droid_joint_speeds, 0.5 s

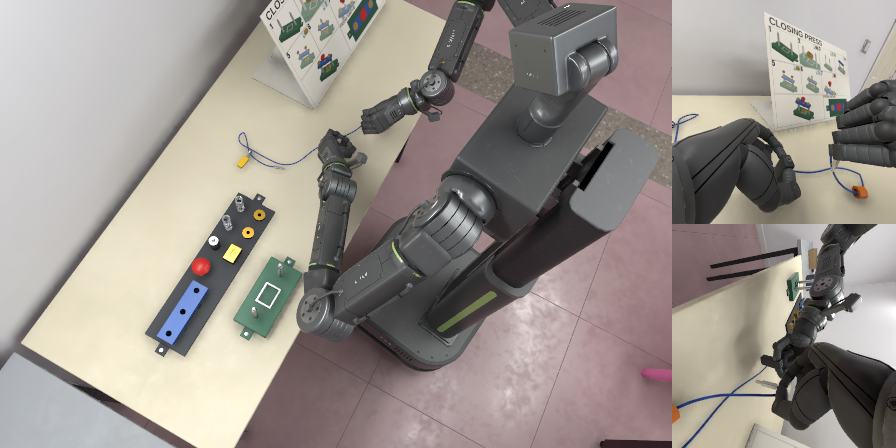R joints 86 40 -127 137 -8 -49 38, 383 -28 85, 68 4 -73, -1 100 5, 0, tips 15 33 91, 16 43 92, 6 38 53, -8 36 47, -19 35 43. L joints 19 50 -59 122 20 -26 87, 397 26 52, -6 -80 -60, -99 10 -3, 7, tips 15 -25 91, 16 -51 92, 5 -37 53, -9 -36 47, -18 -35 43. Torso joints 723. Base. Camera 80 643 1292, 15 -32 -94, -79 -60 8

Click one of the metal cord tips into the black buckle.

[-0.56, 0.28, 0.22, -0.25, -1.58, 0.43, 0.18, 0.99, 0.000, 0.000, 0.000, 0.000, 0.000, 0.000, 0.000, 0.000, 0.000, 0.000, 0.000, 0.000, 0.000, 0.000, 0.000, -0.26, -0.30, 0.10, -0.22, -0.14, 0.27, 0.04, 1.00, -0.001, 0.013, 0.009, -0.003, -0.012, 0.010, 0.000, 0.000, 0.000, 0.000, 0.000, 0.000, 0.000, 0.000, 0.000, 0.001, 0.000, 0.000, 0.000]
